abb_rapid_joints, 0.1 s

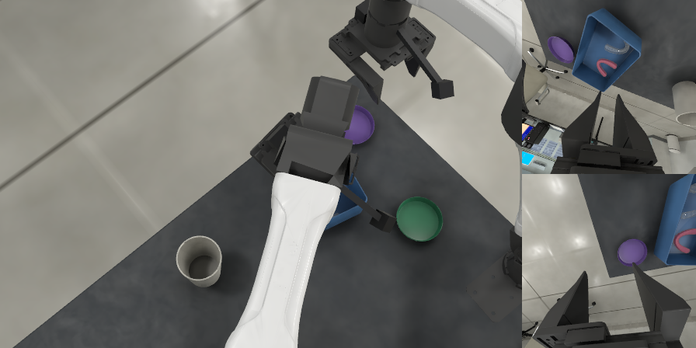R joints 1 28 71 84 91 0, 399 -296 915, -6 -2 -100, -1 100 -2, 75. L joints 53 34 59 67 105 60, 354 -82 935, 41 -13 -90, -13 97 -19, 26. Camera 155 159 1752, 28 -22 -93, -61 -79 0
T_ROB_R: MoveAbsJ [1.1,28.4,71.0,84.0,91.0,0.3], vmax, fine, tool0;
T_ROB_R: g_MoveTo 75.0;
T_ROB_L: MoveAbsJ [53.1,33.7,58.7,66.6,104.6,60.0], vmax, fine, tool0;
T_ROB_L: g_MoveTo 26.0;

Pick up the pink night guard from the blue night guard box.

T_ROB_L: MoveAbsJ [56.2,39.4,54.3,64.7,107.2,63.6], vmax, fine, tool0;
